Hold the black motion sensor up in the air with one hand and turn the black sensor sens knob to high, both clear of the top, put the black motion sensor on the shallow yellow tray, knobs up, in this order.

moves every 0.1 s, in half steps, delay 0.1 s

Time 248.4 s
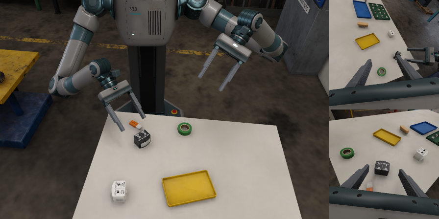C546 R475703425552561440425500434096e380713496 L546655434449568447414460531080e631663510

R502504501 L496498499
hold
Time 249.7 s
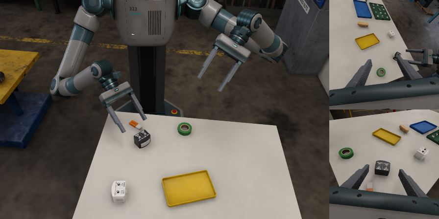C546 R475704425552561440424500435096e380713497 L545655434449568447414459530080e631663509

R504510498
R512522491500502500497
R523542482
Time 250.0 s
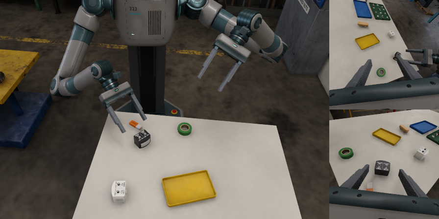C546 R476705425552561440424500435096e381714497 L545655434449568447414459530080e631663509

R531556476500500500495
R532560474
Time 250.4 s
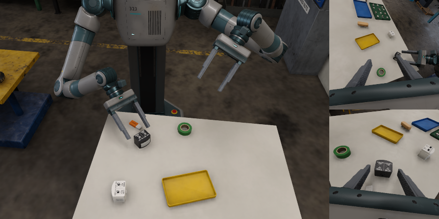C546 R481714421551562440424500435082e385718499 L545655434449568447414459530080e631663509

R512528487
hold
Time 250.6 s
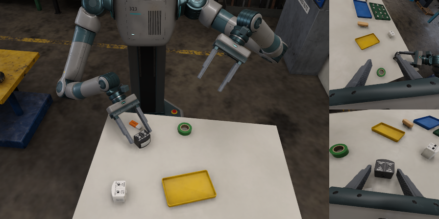C546 R482717419551562440424500435082e386718499 L545655434449568447414459530080e631663509

hold
hold
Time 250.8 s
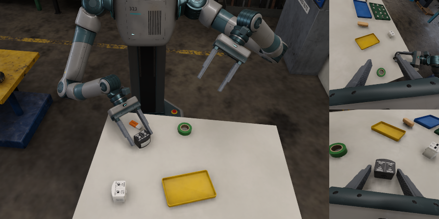C546 R483718418551562440424500435082e387719500 L545655434449568447414459530080e631663509

hold
R499498502498500499460
R499498502498500499460
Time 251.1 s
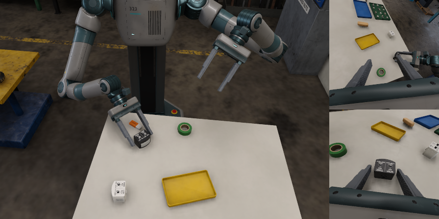C546 R483719418551562440424500435082e387719500 L545655434449568447414459530080e631663509

R499498502500500500460
R499498502500500500490
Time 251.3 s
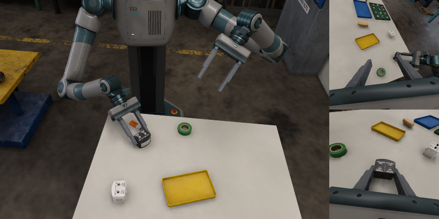C546 R483719418551561440424500435059e387719500 L545655434449568447414459530080e631663509

R500490500499498504490 L494498495503498502493
R503476500496494509490 L486500485509494504500
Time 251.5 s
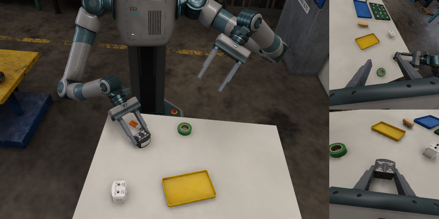C546 R483719418551561440424500435059e387719500 L545655434449568447414459530080e631663509

R510452493491490518500 L475502464516488509491
R520428483488486526500 L462502441523482512500
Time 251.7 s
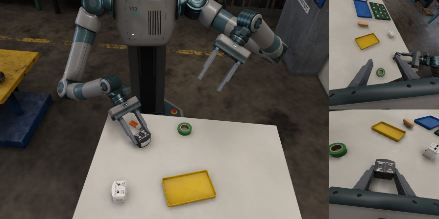C546 R484717418550562440425497434059e388717496 L544655432449569448414457528066e629663506

R534412471486482532500 L452504424526478515493
R547408460485480536500 L448504413531476516500
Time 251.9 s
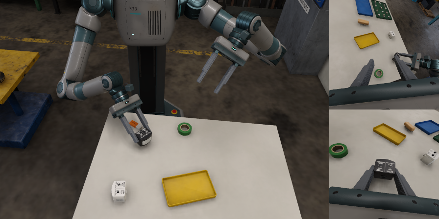C546 R486711416548564440428488431059e391711488 L541655427449570450415452520059e624663499

R558412453485480536500 L443510412531474516493
R566420449484480538500 L441516416530474517500
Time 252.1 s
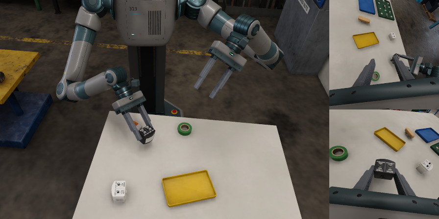C546 R490703412544566440434478428059e396704479 L537656419449572454416446509052e617663491

R571426446484480538500 L437526420530474517493
R573432443484480538500 L437536427530474517500
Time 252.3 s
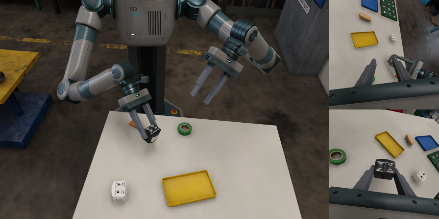C546 R496697408541568439442468425059e403696470 L532658412448574457419442498045e611663485

R572438444485480536500 L441544436530474517495
R563446450485480536500 L446546449530474517500
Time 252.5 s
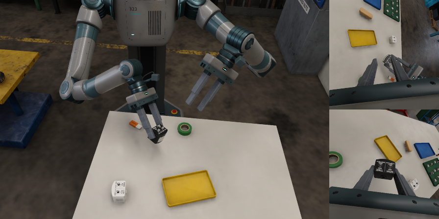C546 R502692403536570438450459424059e410687464 L527661406448575460422439487040e605664480

R550456460486480532500 L455542464526476515500
R533466472488484526500 L467530478522480511500
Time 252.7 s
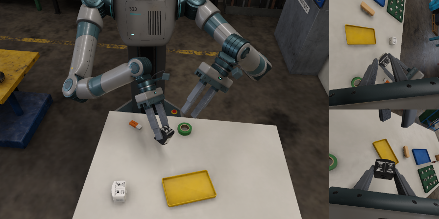C546 R507688398532571438460451423059e416680460 L523665401447576463427437476040e601665478

R519476484491490518500 L478518489514486508500
L488508496
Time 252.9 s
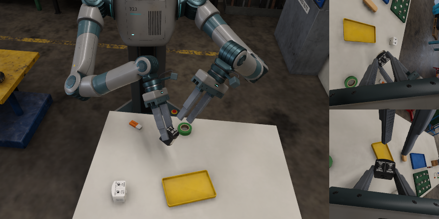C546 R510685396530572437467445423059e418676458 L520668399446577465430436468040e599666476

R501492498498498503500
hold
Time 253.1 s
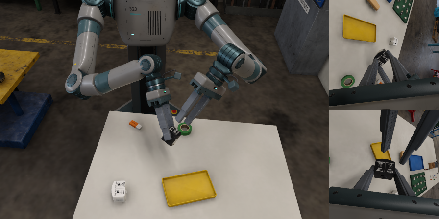C546 R511684395528572436470444423059e419675457 L519668399446577465432436465040e598666476

hold
L490508497500500500477
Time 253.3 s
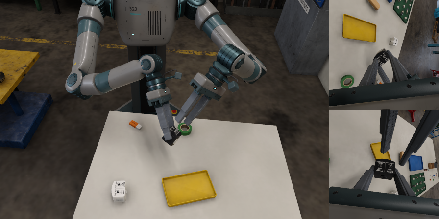C546 R511684395529571436470443423059e419675457 L519669399446577465432436465040e598667476

L482520491
L475530486
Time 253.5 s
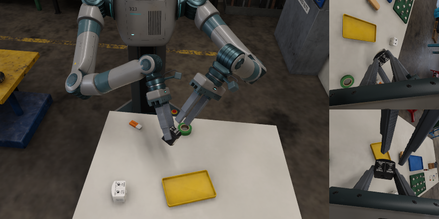C546 R511684395529571436470443423059e419675457 L519669399446577465432436465017e597667476

L474534485
L476528489
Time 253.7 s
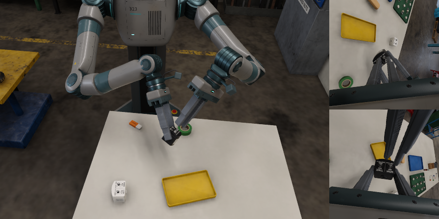C546 R511684395529571436470443423059e419675457 L517672397446577465432436465017e596669476

L482520494
L490510497
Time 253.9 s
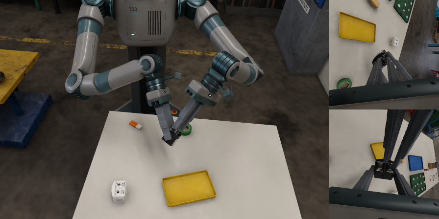C546 R511684395529571436470444423059e419675457 L515675396446577465432436465017e595670475

hold
hold
